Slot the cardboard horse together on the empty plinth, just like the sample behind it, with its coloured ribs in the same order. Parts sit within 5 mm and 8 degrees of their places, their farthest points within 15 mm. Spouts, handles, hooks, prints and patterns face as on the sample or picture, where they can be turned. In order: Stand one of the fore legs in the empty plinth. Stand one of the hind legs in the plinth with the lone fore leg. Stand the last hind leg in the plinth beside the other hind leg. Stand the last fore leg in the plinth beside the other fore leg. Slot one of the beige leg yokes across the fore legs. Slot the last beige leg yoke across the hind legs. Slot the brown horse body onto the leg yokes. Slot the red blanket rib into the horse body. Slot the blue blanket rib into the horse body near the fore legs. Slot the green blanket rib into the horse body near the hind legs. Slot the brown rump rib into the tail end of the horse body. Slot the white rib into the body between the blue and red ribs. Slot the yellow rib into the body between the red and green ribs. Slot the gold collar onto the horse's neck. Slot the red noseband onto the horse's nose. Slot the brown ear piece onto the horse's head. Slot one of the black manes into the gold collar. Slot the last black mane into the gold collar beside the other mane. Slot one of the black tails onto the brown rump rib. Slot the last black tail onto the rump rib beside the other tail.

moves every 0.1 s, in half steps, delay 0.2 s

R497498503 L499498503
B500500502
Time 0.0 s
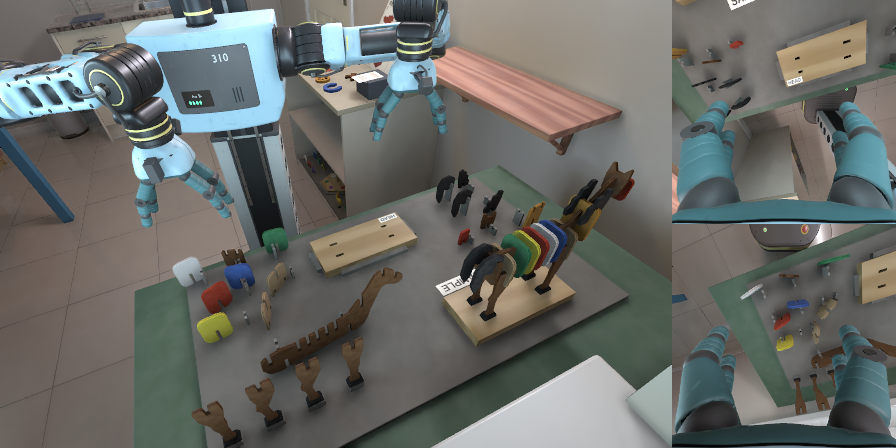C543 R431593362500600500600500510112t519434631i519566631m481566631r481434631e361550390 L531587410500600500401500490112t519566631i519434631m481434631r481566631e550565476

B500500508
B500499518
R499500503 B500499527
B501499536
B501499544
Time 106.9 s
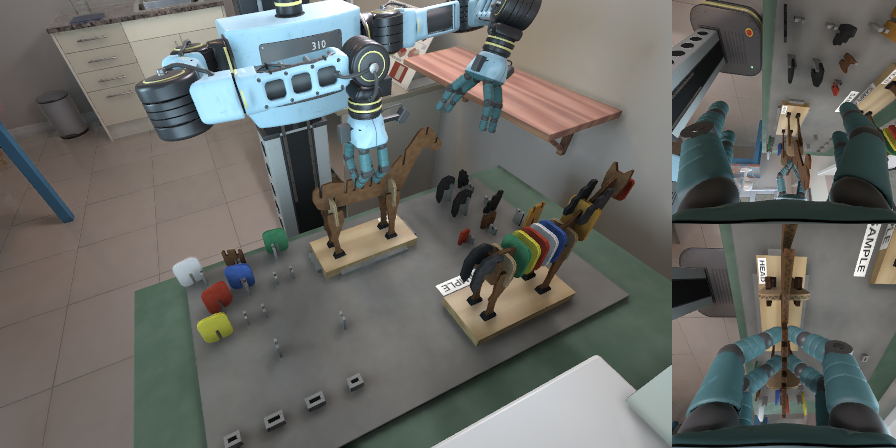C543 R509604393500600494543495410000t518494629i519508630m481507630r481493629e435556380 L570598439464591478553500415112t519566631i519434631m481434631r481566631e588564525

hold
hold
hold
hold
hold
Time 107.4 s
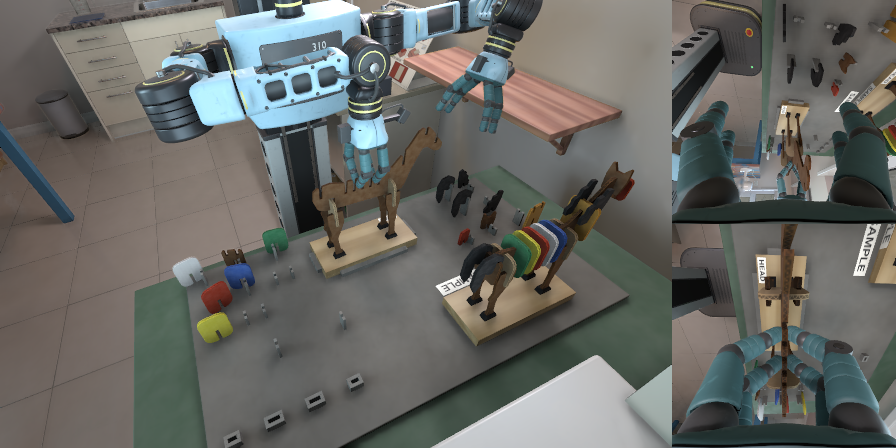C543 R509604393500600495543496410000t518494629i519508630m481507631r481493629e434556380 L570598439464591478553500415112t519566631i519434631m481434631r481566631e588565526

R494500502
R492500501
R489500499
R489500497
R489500497
hold
R493502498
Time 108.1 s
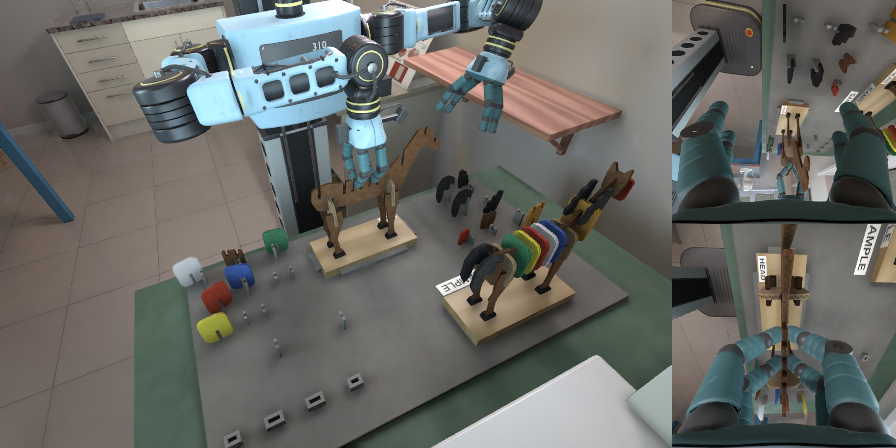C543 R508604393500600495543496410000t518494629i519508630m481507631r481493629e434556380 L570598439464591478553500415112t519566631i519434631m481434631r481566631e588564526

hold
hold
hold
R496500501
R496504501
R498508501501500497500
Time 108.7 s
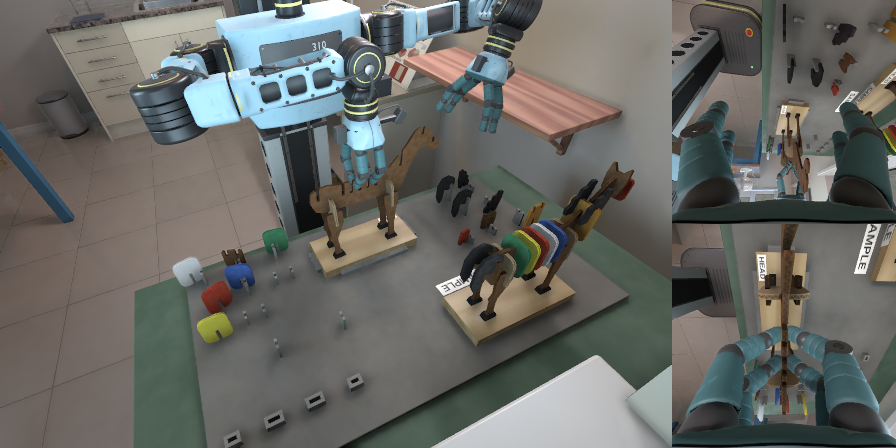C543 R508604392501600495543496410000t518494629i519508630m481507631r481493629e433556379 L570598439464591478553500415112t519566631i519434631m481434631r481566631e588564526

R499512503
R499516503
R499516503
R500516500499502498500
R500518500
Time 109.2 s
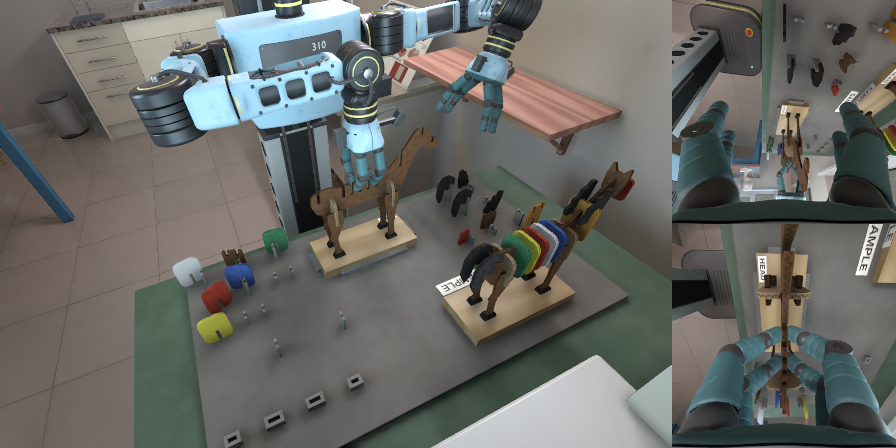C543 R508606392502600496543496410000t518494629i519508630m481507631r481493629e432557379 L570598439464591478553500415112t519566631i519434631m481434631r481566631e588564526

R498518501501502497500
R498518501
R498518501
R499516503
R499516503499500498500
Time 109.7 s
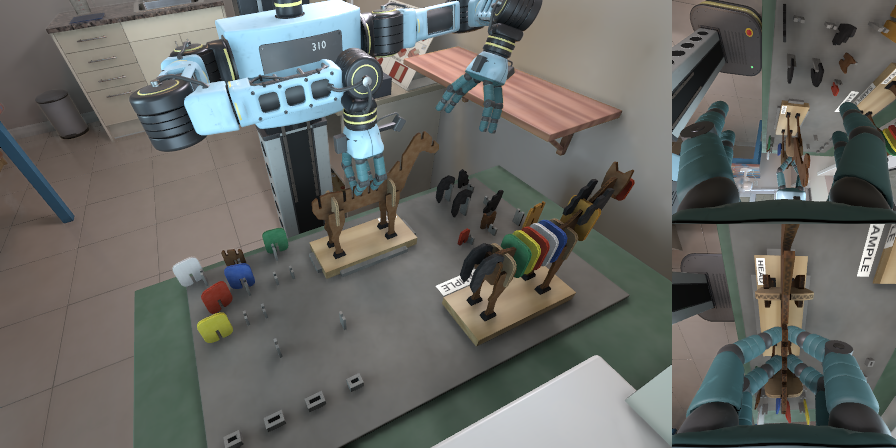C543 R508609392503600497542496409000t518494629i519508630m481507631r481493629e432559379 L570598439464591478553500415112t519566631i519434631m481434631r481566631e588564526

R499518503
R499518503
R498518501
hold
R497512499
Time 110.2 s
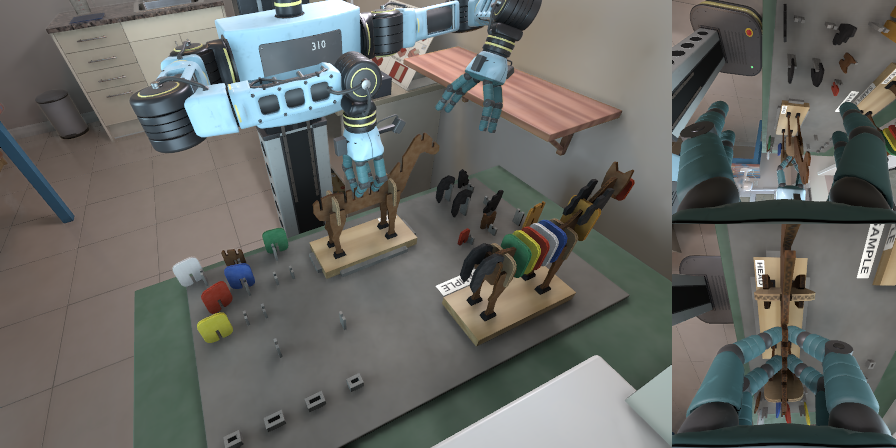C543 R509610393505600496541495409000t518494629i519508630m481507631r481493629e431560379 L570598439464591478553500415112t519566631i519434631m481434631r481566631e588564526

R498508501
R498504501
R498502501
hold
R496502501
R496502501
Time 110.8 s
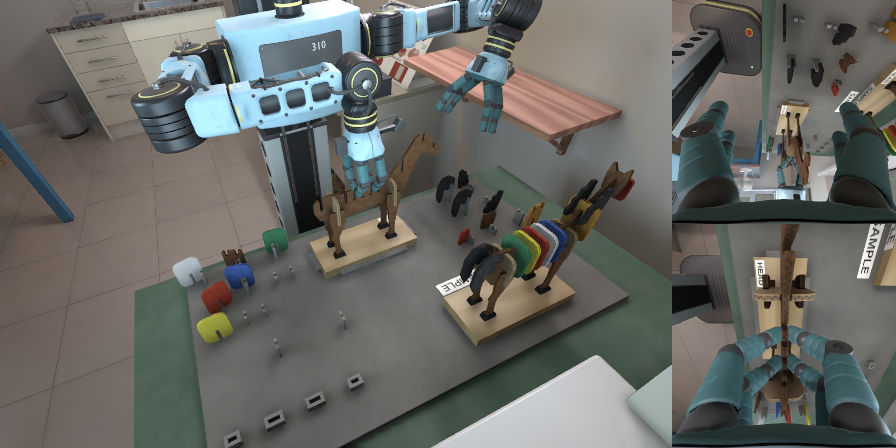C543 R509610393504600497541495409000t518494629i519508630m481507631r481493629e432560379 L570598439464591478553500415112t519566631i519434631m481434631r481566631e588565525

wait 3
R496506501
R498508501
hold
R499510503
R499512503
R499514503
R499516503499500503500
R499518503
R501520502
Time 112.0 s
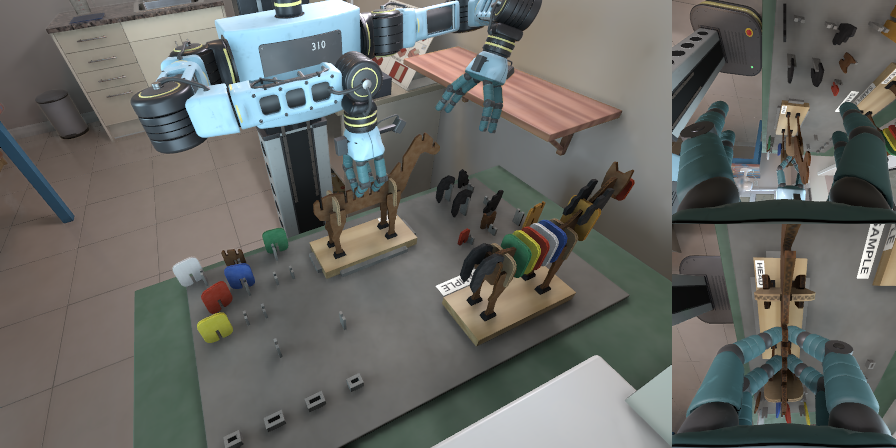C543 R509610393505600496541495409000t518494629i519508630m481507631r481493629e432560379 L570598439464591478553500415112t519566631i519434631m481434631r481566631e588564526

R500520500
R500522500501500502500
R498524501
hold
R498522501
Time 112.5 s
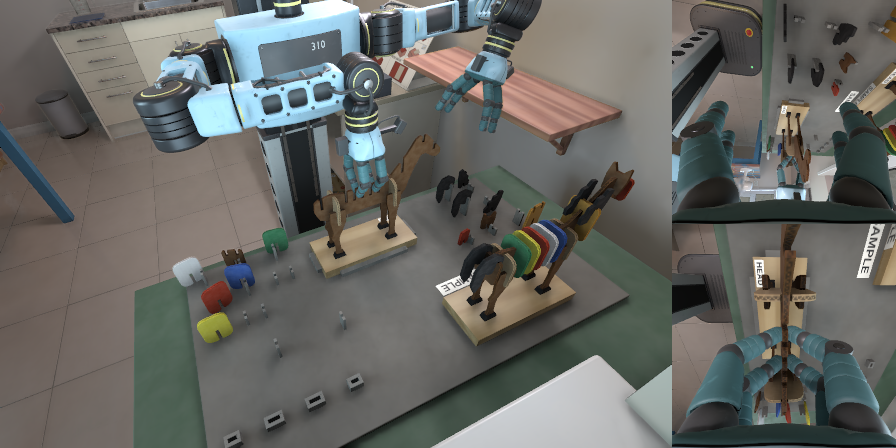C543 R509610393504600495541494409000t518494629i519508630m481507631r481493629e433560379 L570597439464591478553500415112t519566631i519434631m481434631r481566631e588564525

R498516501
R500512500
R500506500
R498502501
hold
R499502503
hold
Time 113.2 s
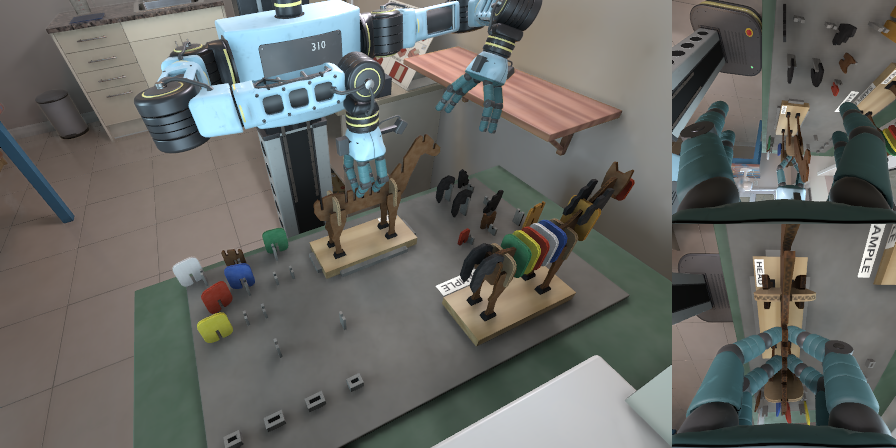C543 R509610393503600496541495409000t518494629i519508630m481507631r481493629e433560379 L570598439464591478553500415112t519566631i519434631m481434631r481566631e588565526

hold
hold
R498500501
hold
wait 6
Rt500525483i500461468m500460467r500537470
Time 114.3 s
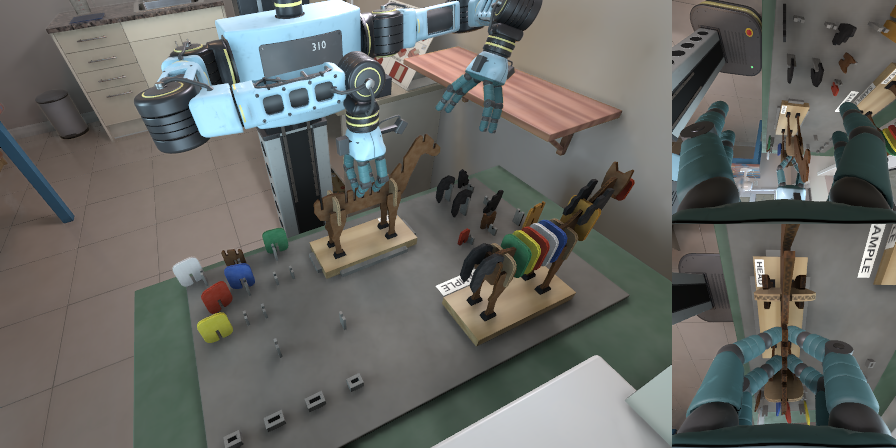C543 R509610393503600496541495409000t518493629i519508630m481508631r481493630e433560379 L570598439464591478553500415112t519566631i519434631m481434631r481566631e588564526

Rt500512494i500480489m500479489r500519490
R499502503t500499500i500501500m500501500r500499500
R499504503t500498500i500503500m500503500r500497500
Rt500496500i500504500m500504500r500496500
Rt500493500i500506499m500507499r500493500
Rt500491502i500507500m500508500r500493501
Rt500494501i500505500m500505500
Rt500497501i500502501
hold
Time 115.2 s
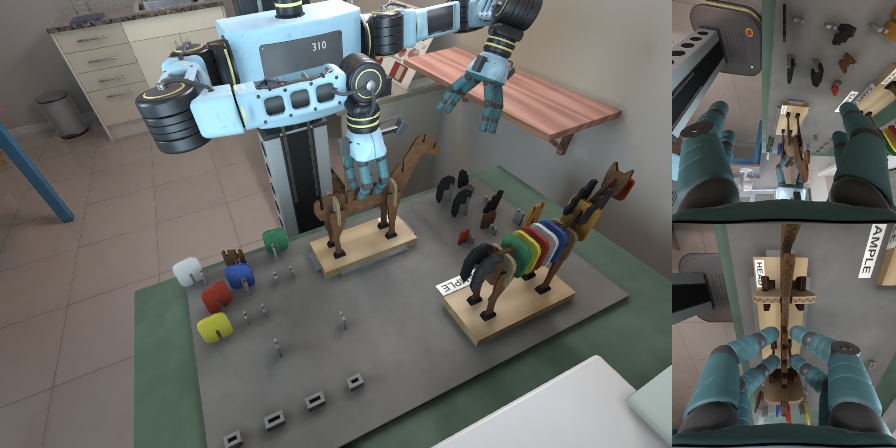C543 R509611393503600496541495409013t518486630i519515630m481515631r481486630e433560379 L570598439464591478553500415112t519566631i519434631m481434631r481566631e588565526

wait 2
R496482501t500499500i500501500m500501500r500499500
R493464498
R478438491500498500500
R458422480500496500500
R425430464500492500500
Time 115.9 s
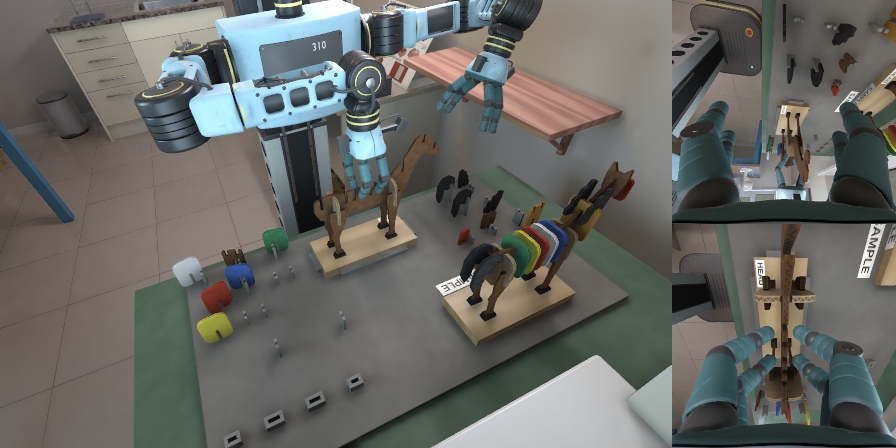C543 R509609393503600496541495409019t518482631i519517631m481518631r481483631e433559379 L570598439464591478553500415112t519566631i519434631m481434631r481566631e588564526

R394454449501488502500
R374484439503486503500
R366508433503484503500e369514506
R363524432503484503500
R361530433501484504500
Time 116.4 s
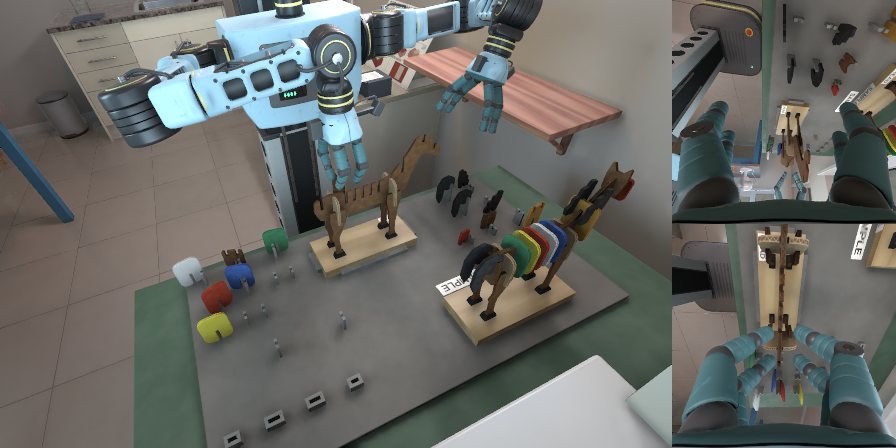C543 R496598386503600496546495411020t518482631i519518631m481518631r481483631e419556378 L570598439464591478553500415112t519566631i519434631m481434631r481566631e588564526

R362534434501484504500
R362534434501484504500
R361534433501484504500
R361534433501484504500
R361538433501484504500
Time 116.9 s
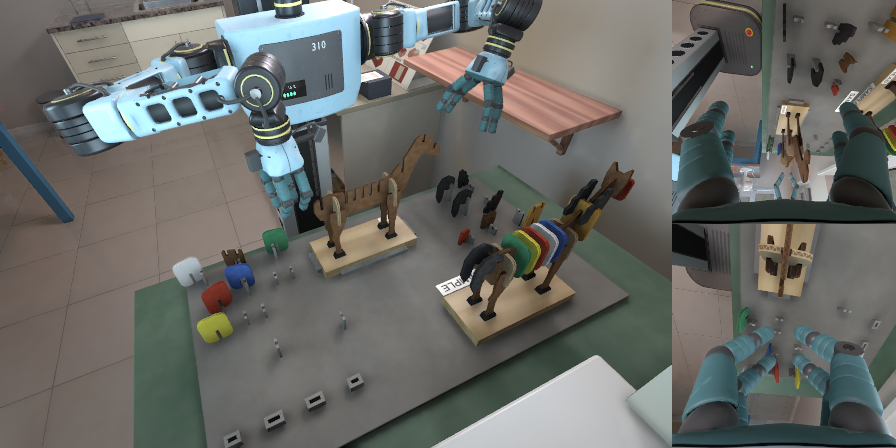C543 R470603372503600498556497417020t518482631i519518631m481518631r481483631e394561382 L570598439464591478553500415112t519566631i519434631m481434631r481566631e588564526

R364544434501484504500
R371556438501486504500
R382572445501486504500
R405590456501490504500
R428598469501492504500
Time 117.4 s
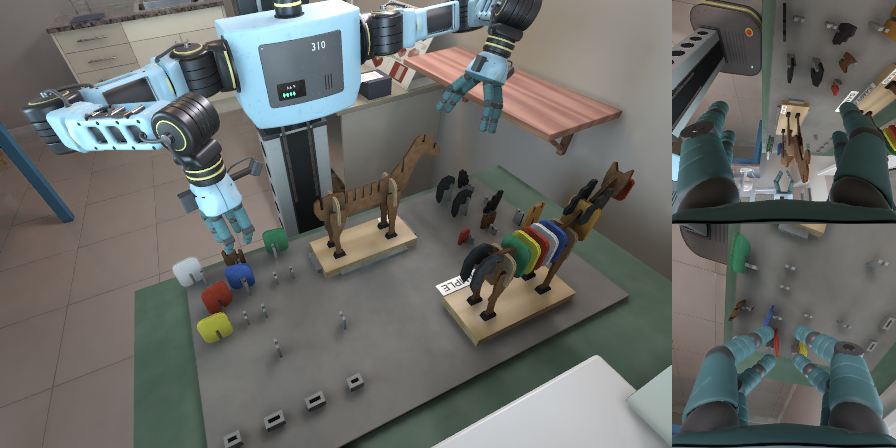C543 R444610359501600500564499423020t518482631i519518631m481518631r481483631e376565393 L570598439464591478553500415112t519566631i519434631m481434631r481566631e588564526

R458590480
R478570491e495506504
R491544499
hold
hold
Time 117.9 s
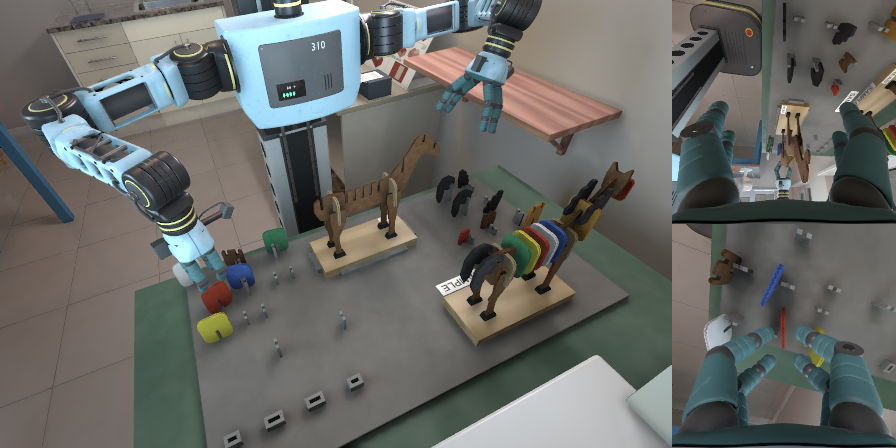C543 R431627352500600501568501427020t518482631i519518631m481518631r481483631e370568398 L570598439464591478553500415112t519566631i519434631m481434631r481566631e588564526

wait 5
R501498502
hold
hold
R500514500
R500526500499498498500
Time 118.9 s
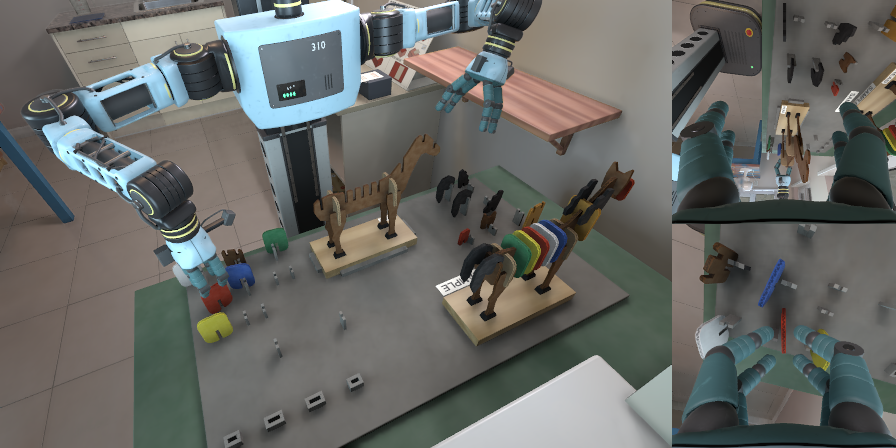C543 R431630352499600501568501427020t518482631i519518631m481518631r481483631e370568398 L570598439464591478553500415112t519566631i519434631m481434631r481566631e588565526

R499534503
R499532503
R499522503
hold
hold
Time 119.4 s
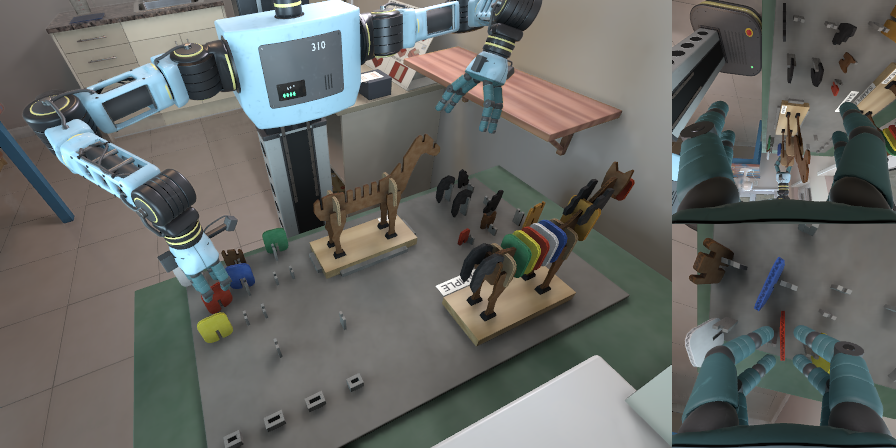C543 R431634352500600501569500427020t518482631i519518631m481518631r481483631e371569398 L570598439464591478553500415112t519566631i519434631m481434631r481566631e588565526

Rt500504500i500494500m500495500r500504500
hold
Rm500495500
Rt500504500i500494500m500495500r500504500
Rt500504500i500494500m500495500r500504500
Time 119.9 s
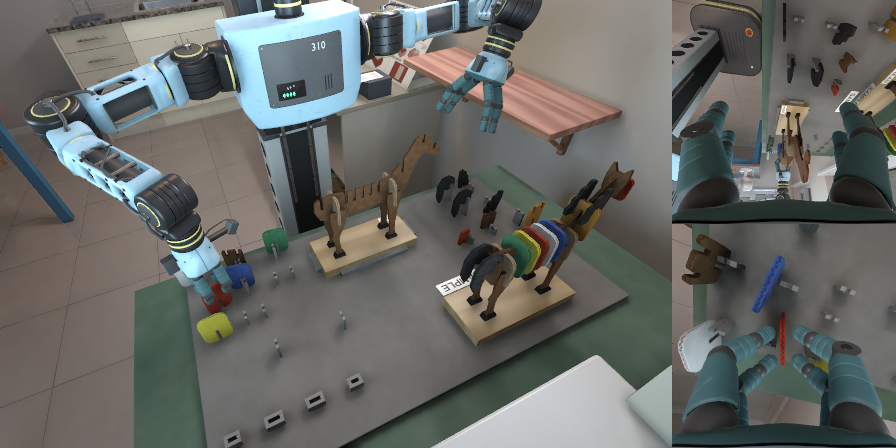C543 R431636352500600500569500427014t518485631i519515631m481515631r481485631e371569398 L570598439464591478553500415112t519566631i519434631m481434631r481566631e588565526

Rt500504500i500494500m500495500r500504500
Rt500504500i500494500m500495500r500504500
Rt500499500i500499499m500495500r500504500
Rt500505498i500490495m500491496r500508497
Rt501518491i500472483m500474484r500526485
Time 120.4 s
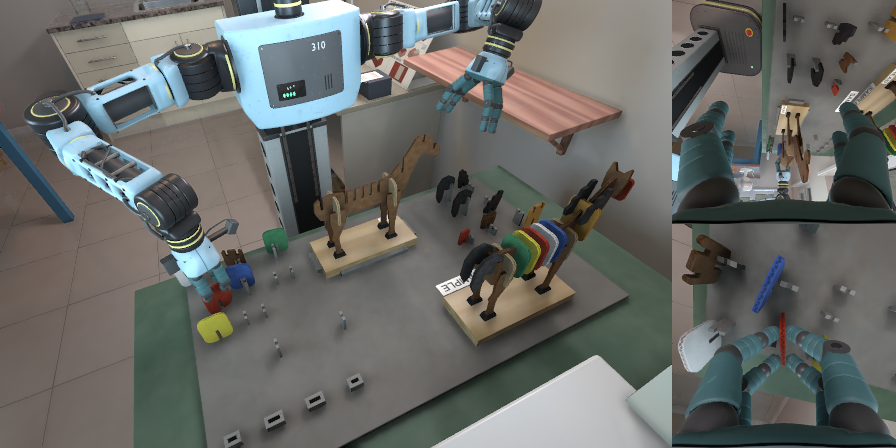C543 R431636352500600500569500427003t518489631i519508632m481509631r481489631e371569398 L570598439464591478553500415112t519566631i519434631m481434631r481566631e588565526

Rt501528482i500460468m500461468r500539469
Rt500530479i500458462m500459463r500542463
Ri500459463r500541464
Rt500528481
hold
